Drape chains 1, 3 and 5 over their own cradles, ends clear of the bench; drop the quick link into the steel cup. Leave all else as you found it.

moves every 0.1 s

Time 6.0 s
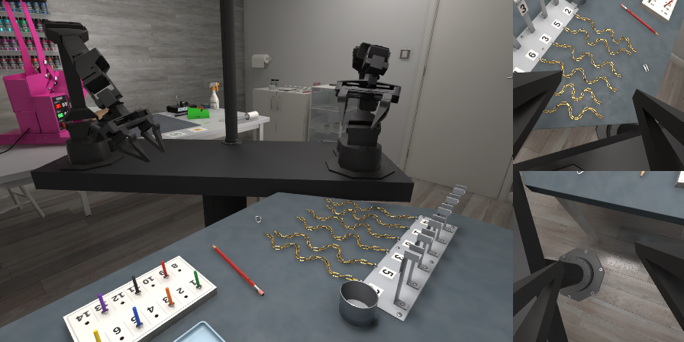C522 R439554418556581485479497402066 L560539420468578446414499550066

R502492498498500498500 L499496498499500501500
L499498499499501499500
L496507499502506494500
L492522502506516484500
L488540505510529472500
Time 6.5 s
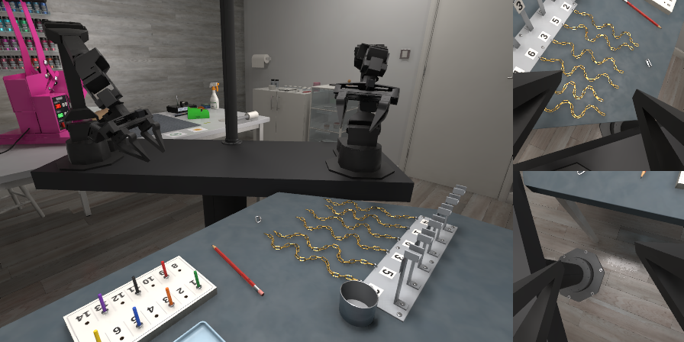C522 R439554418556581485479496402066 L560541420470581450417503555066

L485554510512542460500
L484563513512554450500
L485565515510564443500
L486561513507572439500
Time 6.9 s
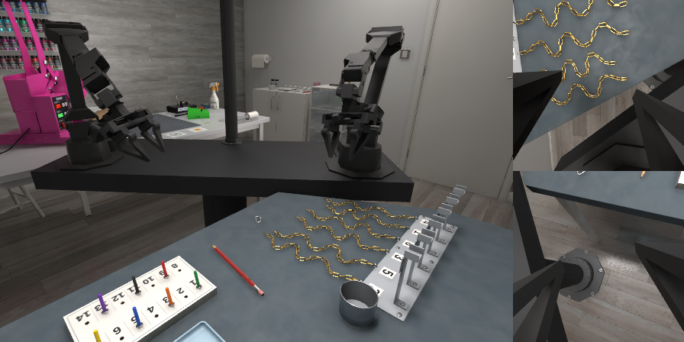C522 R439554418556581485479497402066 L555562425496596474466523591066

L486553510504574441500
L483543505501571446500
L481532502499563454500
L481522500498550465500
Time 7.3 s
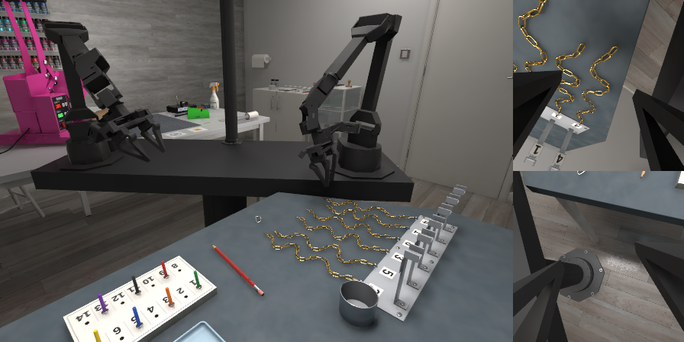C522 R439554418556581485479497402066 L551579429534588466555511583066

L484513499497534477500
L489505498498518488500
hold
hold
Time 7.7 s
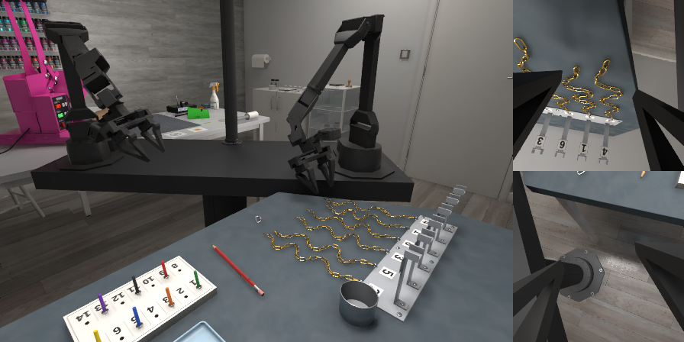C522 R439554418556581485479497402066 L549583429540580454578497563066

L495497497
L495498496499501501460
L496500490498501501460
L496503482498501501467
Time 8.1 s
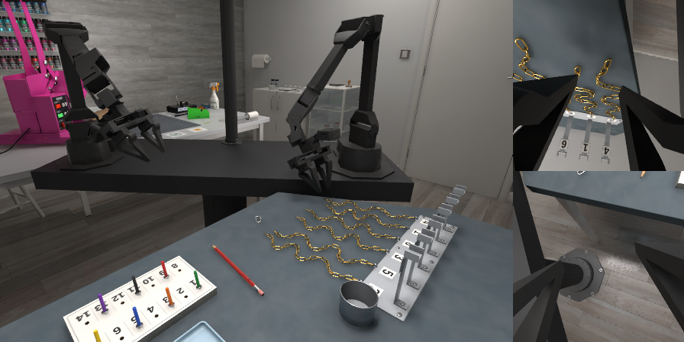C522 R439554418556581485479497402066 L548583429540579454578497562026

L496507475
L496510472498501502500
L496511476
L495511482
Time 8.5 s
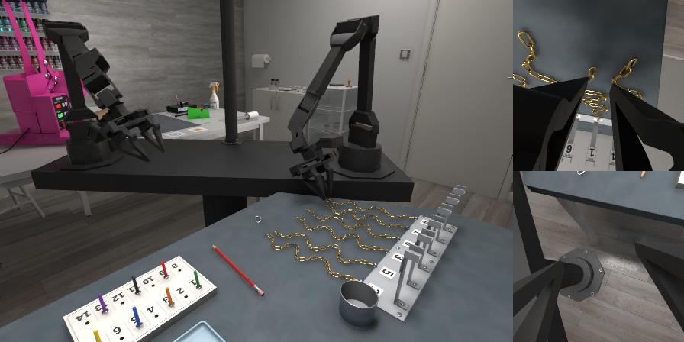C522 R439554418556581485479497402066 L549586422540579453578498562021

L494511488
L494510492
L495507494
hold
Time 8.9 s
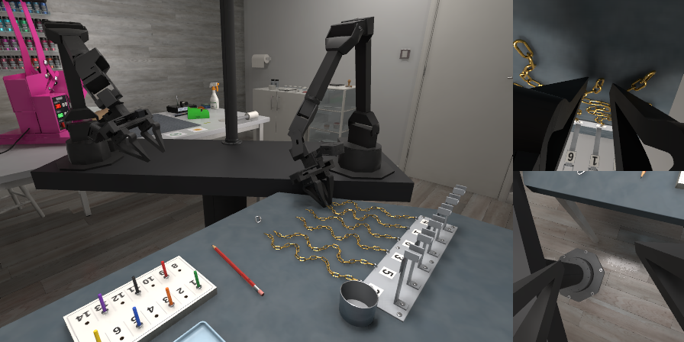C522 R439554418556581485479497402066 L549590419539579452579498562021

hold
hold
L496500497499500502478
hold
L495500496499500502500
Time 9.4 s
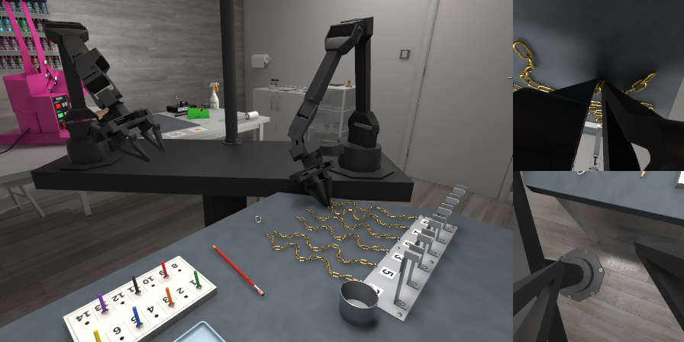C522 R439554418556581485479497402066 L549590419539579452579498561006

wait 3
L501490496499501501500
L508479495
L515463492499503501500
L521451490499504500500
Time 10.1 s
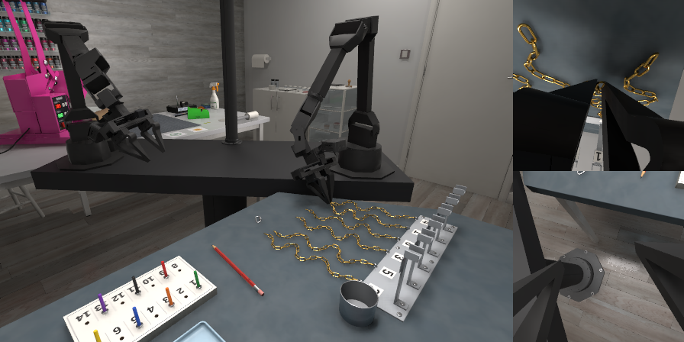C522 R439554418556581485479497402066 L550585418538579451581498559006

L526447485499505500500
L531446481499506500500
L537449477499506501500
L541452472499507502500
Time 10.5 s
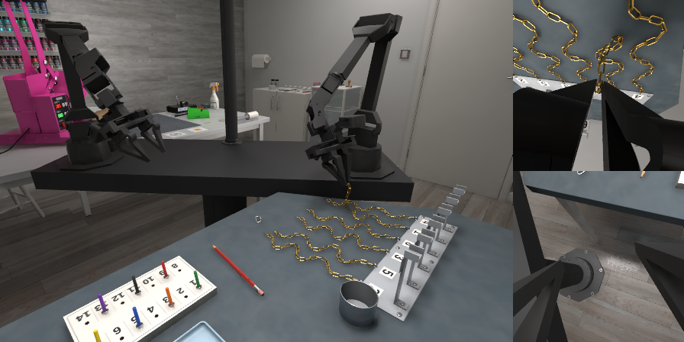C522 R439554418556581485479497402066 L559569413535579449586496552006

L545456468498506502500
L548460464497506502500
L550466461496506502500
L551471457496506502500
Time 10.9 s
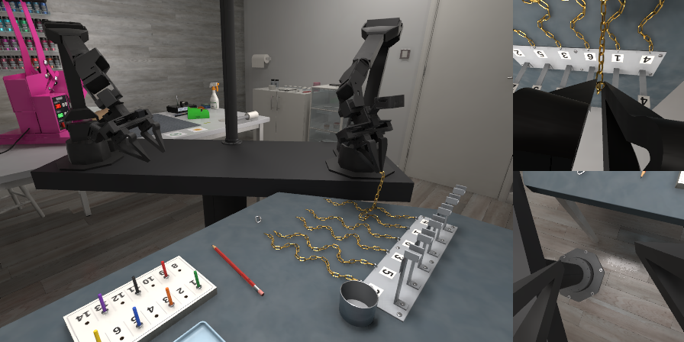C522 R439554418556581485479497402066 L575558403531579447590494544006

L551479458497506501500
L549485461498505501500
L541489467498504501500
L531491473498502501500
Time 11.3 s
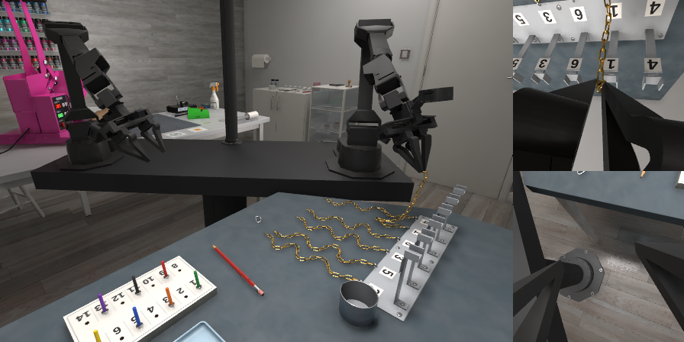C522 R439554418556581485479497402066 L592554392528579445593493537006

L518491481
hold
hold
hold
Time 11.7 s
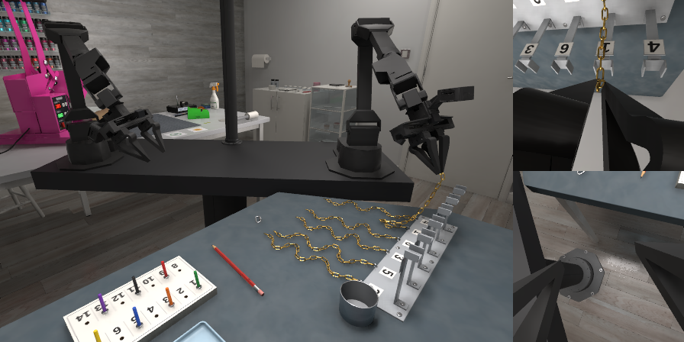C522 R439554418556581485479497402066 L596554389527579445593494537006

hold
hold
hold
hold
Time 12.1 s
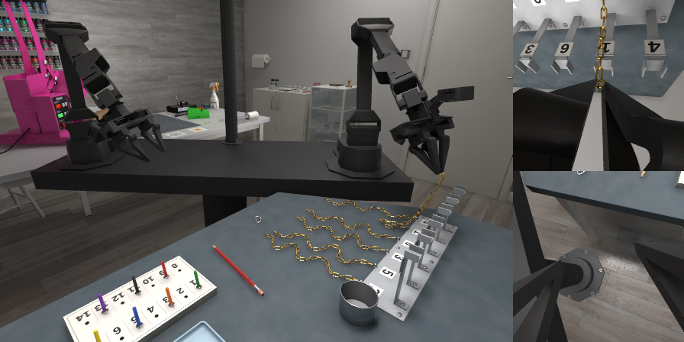C522 R439554418556581485479497402066 L596554389527579445593494537006

hold
hold
hold
hold
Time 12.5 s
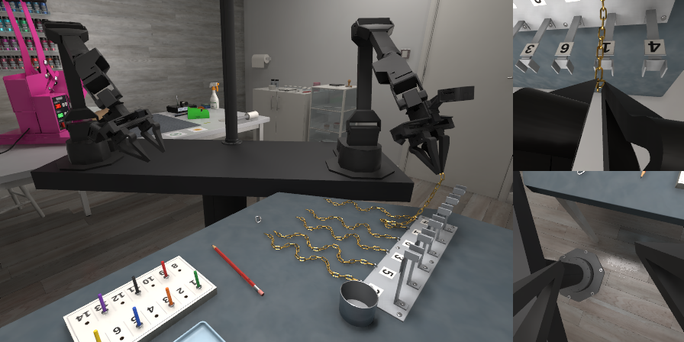C522 R439554418556581485479497402066 L596554389527579445593494537006

hold
hold
hold
hold
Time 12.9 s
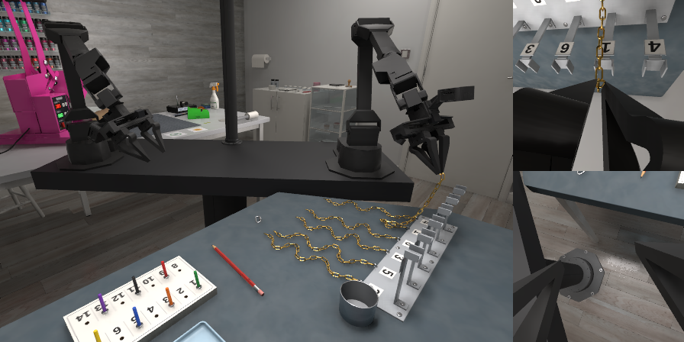C522 R439554418556581485479497402066 L596554389527579445593494537006

hold
hold
hold
hold
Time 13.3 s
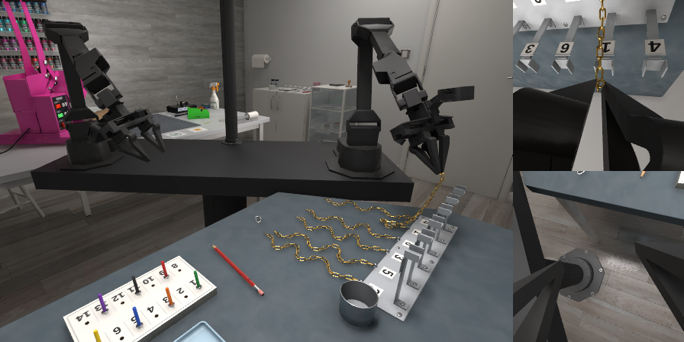C522 R439554418556581485479497402066 L596554389527579445593494537006

hold
hold
hold
hold
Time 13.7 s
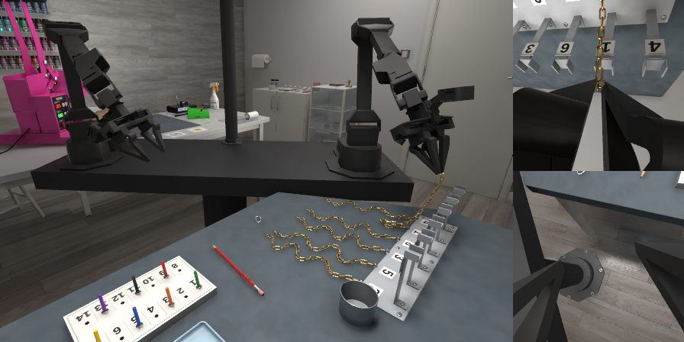C522 R439554418556581485479497402066 L596554389527579445593494537006

hold
hold
hold
hold
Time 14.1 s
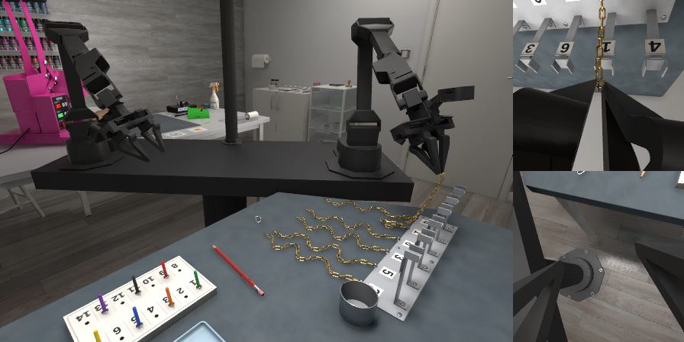C522 R439554418556581485479497402066 L596554388527579445593494537006

hold
hold
hold
hold
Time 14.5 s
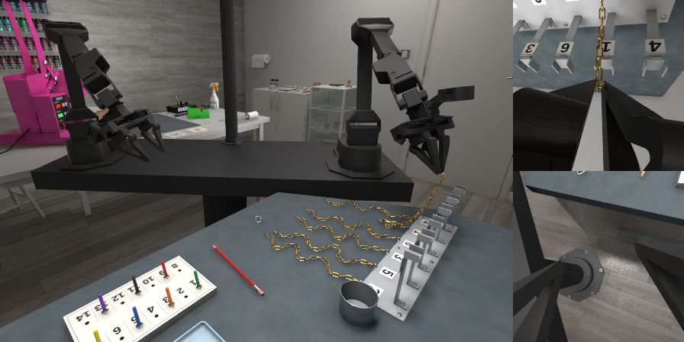C522 R439554418556581485479497402066 L596554388527579445593494537006

hold
hold
hold
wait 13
L503493489
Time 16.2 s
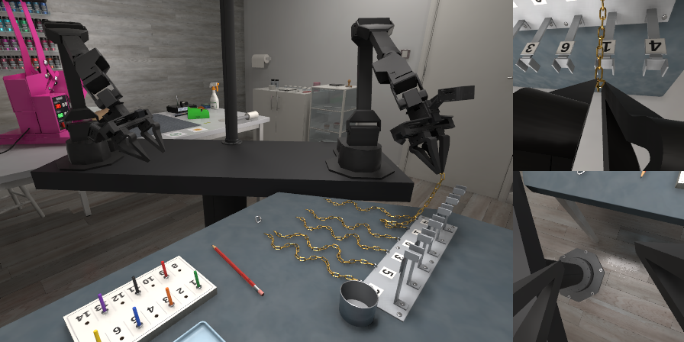C522 R439554418556581485479497402066 L596554388527579445593494537006

L507492482
L515492474
L522492470497499501500
L526496468497498501500
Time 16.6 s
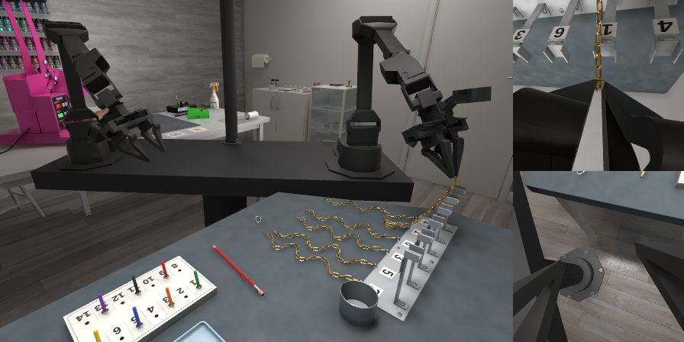C522 R439554418556581485479497402066 L601554382527579445593493536006

L526501469498497502500
L523507471499498502500
L521513473500498502500
L519517476501498502500
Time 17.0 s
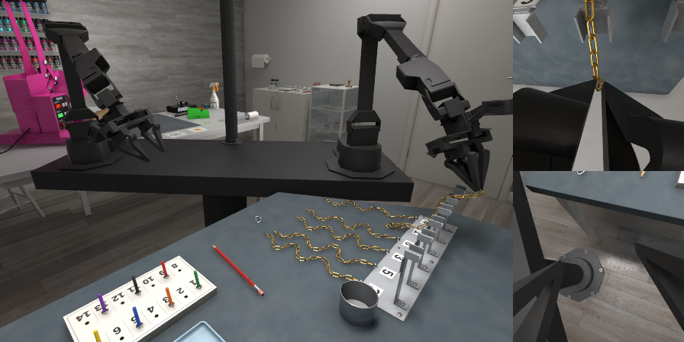C522 R439554418556581485479497402066 L608559375527581448592494538006

L516519478501499502500
L513517480501499501500
L511514483500499501500
L507507487
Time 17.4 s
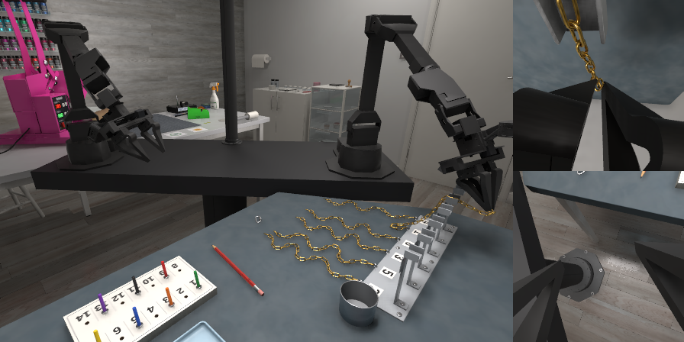C522 R439554418556581485479497402066 L612567371526584452592495539006

L505500490
hold
hold
hold
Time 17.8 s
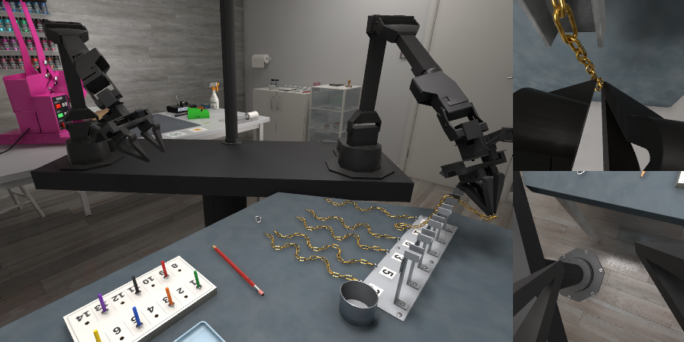C522 R439554418556581485479497402066 L613568370525584452592495539006

hold
L502493493497500500515
hold
hold
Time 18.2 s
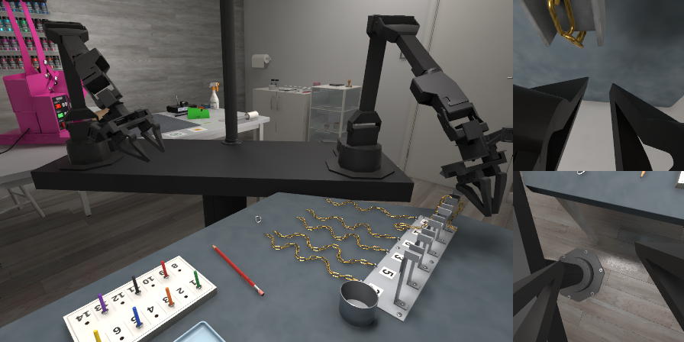C522 R439554418556581485479497402066 L613568370525584452592495540021

hold
L501479495496500499500
L499464497496501499500
L491449501495502499500
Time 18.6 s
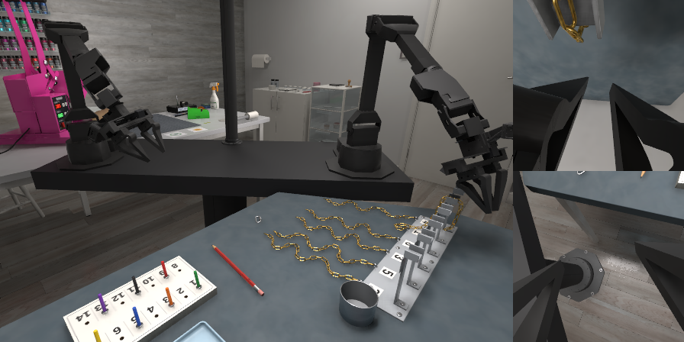C522 R439554418556581485479497402066 L613565371525584452592494539021

L480441506494502499500
L462454516494502500500
L447471524495503500500
L439487531
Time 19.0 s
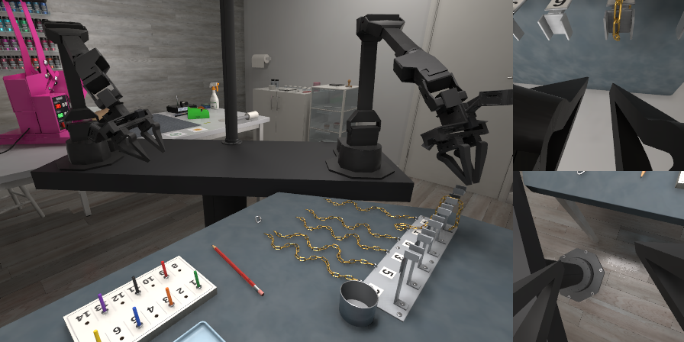C522 R439554418556581485479497402066 L601554376524582448592497538021

L437496533498504499500
L438502532497504498500
L439507531497505498500
L439515530498505498500
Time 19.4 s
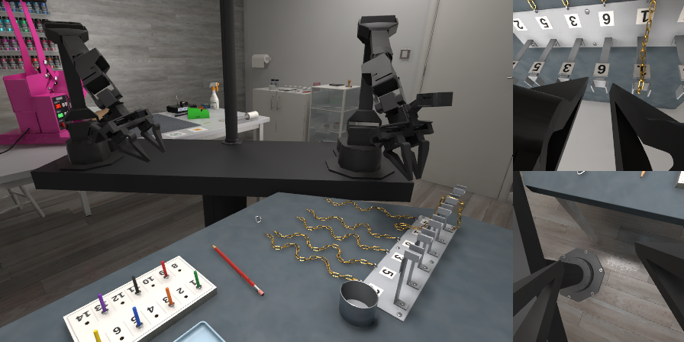C522 R439554418556581485479497402066 L580557386523581446593498536021

L440521529499505497500
L441524528499505497500
L441525527498505497500
L438521524497505498500
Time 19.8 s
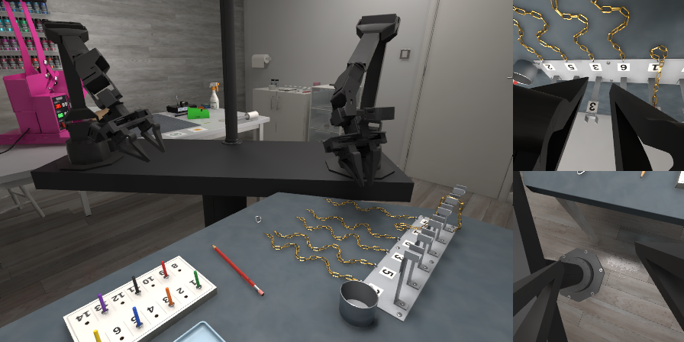C522 R439554418556581485479497402066 L560564395521580444594498533021

L436519522496505499500
L437521522
L438523521496504499500
L444527519496504499500
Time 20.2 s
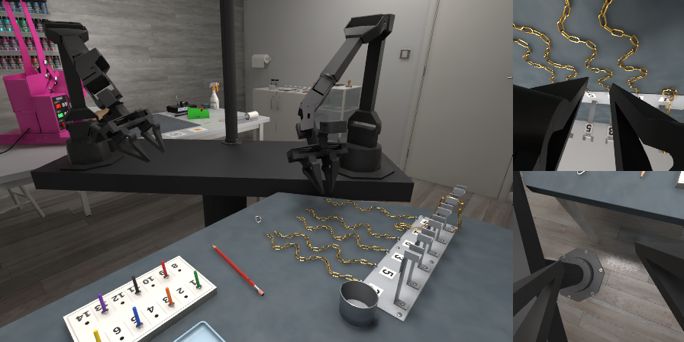C522 R439554418556581485479497402066 L540573404520579442595497530021

L450530517497504500500
L460527512
L469521508498503501500
L479512504498502501500
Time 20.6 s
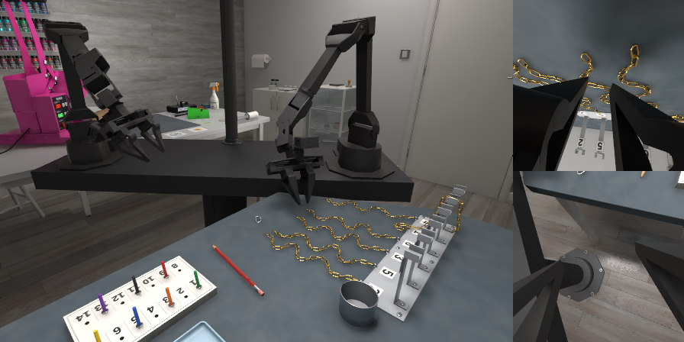C522 R439554418556581485479497402066 L529583409519578440596497527021

hold
L491499498
hold
L494497496
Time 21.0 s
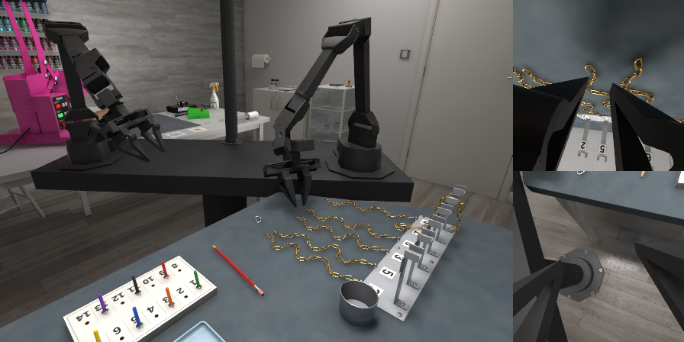C522 R439554418556581485479497402066 L528584409519577440596497526021

L494500492499495502500
L495503488499490502500
L496507486499487502500
L496508486499488501500
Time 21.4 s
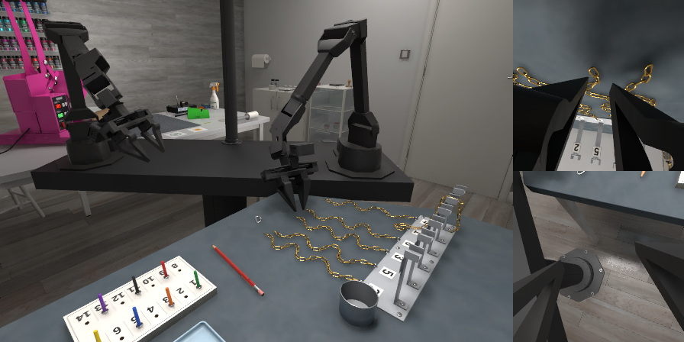C522 R439554418556581485479497402066 L527586407524578442593497535021

L494509489
L492508491499497502500
hold
L493501495
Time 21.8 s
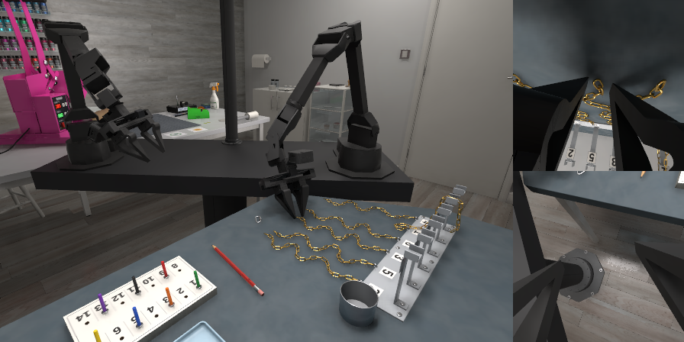C522 R439554418556581485479497402066 L527590405527578443592497539021

hold
hold
L494497495
L494496495499500502478
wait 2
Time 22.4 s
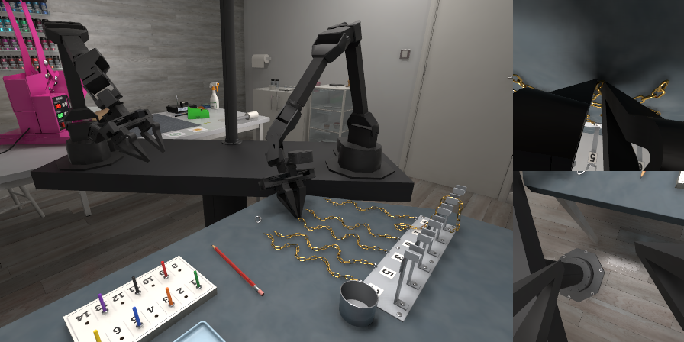C522 R439554418556581485479497402066 L527590405527578443592497539006

hold
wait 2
L500486495
L506474494
L514457489499501502500
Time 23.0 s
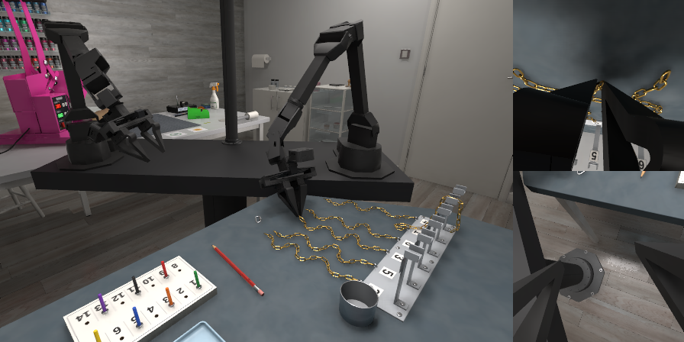C522 R439554418556581485479497402066 L527587404526578443592497538006

L522445484499502501500
L529440479499502501500
L534439475498502501500
L537442470498502502500
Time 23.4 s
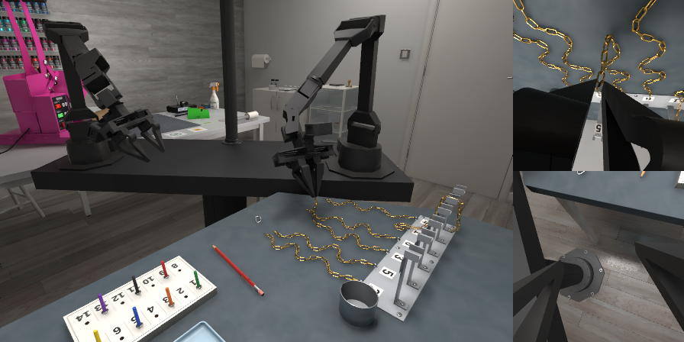C522 R439554418556581485479497402066 L536570397524578442594496534006

L540446465497503503500
L543452460497503503500
L546457456496503503500
L548465453496503503500
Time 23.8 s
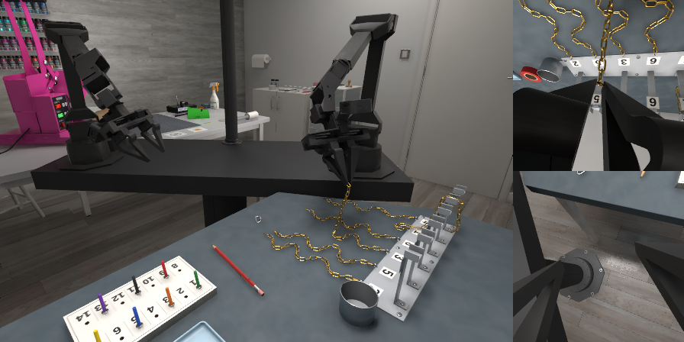C522 R439554418556581485479497402066 L551558386522578441595495529006

L550472452496503503500
L550480452497502502500
L548485454498502501500
L539488460498502501500
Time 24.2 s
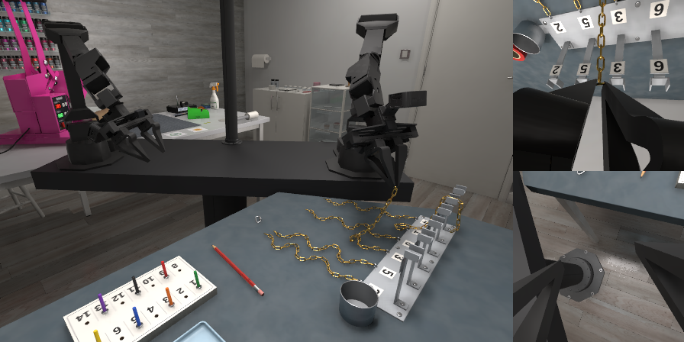C522 R439554418556581485479497402066 L568554372521578441596494526006

L529490468
L515490479
hold
L500492492
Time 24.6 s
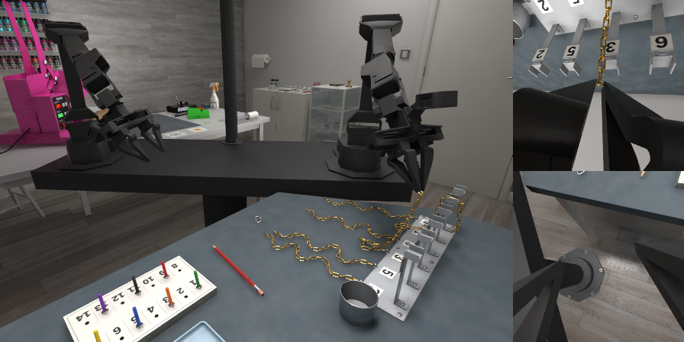C522 R439554418556581485479497402066 L574554367520578441597494526006

hold
hold
hold
hold
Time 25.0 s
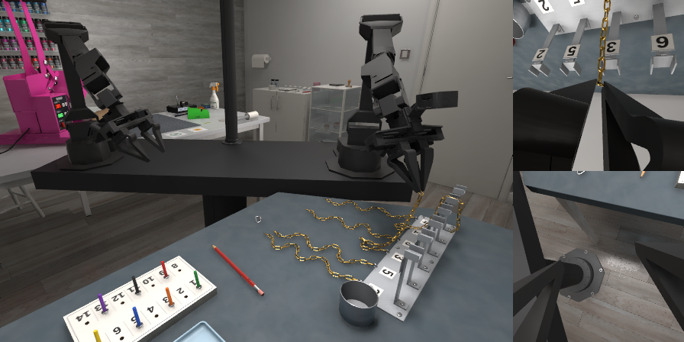C522 R439554418556581485479497402066 L574554367520578441597495525006

hold
hold
hold
L504492490497499500500
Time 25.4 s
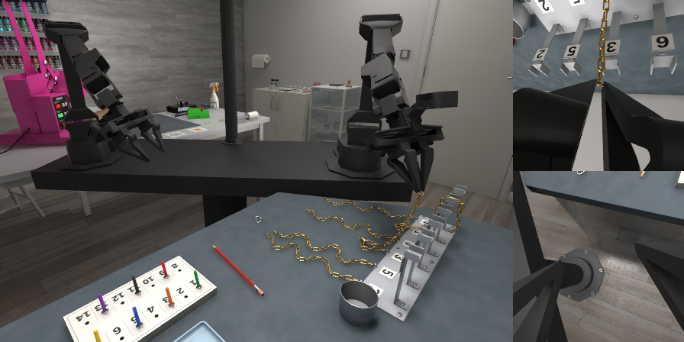C522 R439554418556581485479497402066 L574554367520578441597495525006

L510491484498498500500
L518491477498496500500
L524492472498495501500
L527495470498493501500
